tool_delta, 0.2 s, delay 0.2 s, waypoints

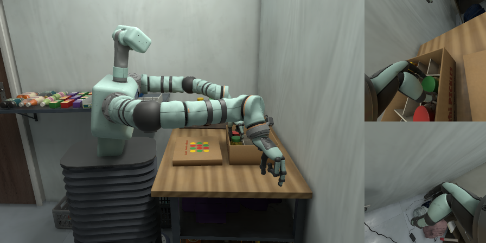R 233 404 715, 0 100 1, 40 1 -92, 38, tips 12 5 104, 13 73 105, 5 37 62. L 215 462 1168, 0 100 1, -64 0 77, 27, tips 13 -12 105, 12 -67 106, 5 -38 53. Base. Camera 546, -1 31 95, 100 4 0

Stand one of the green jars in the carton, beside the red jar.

R500500500500500500501t500500500i500499500m500500500 L492509467500500499512t500508500i501492500m500500505 B500500500
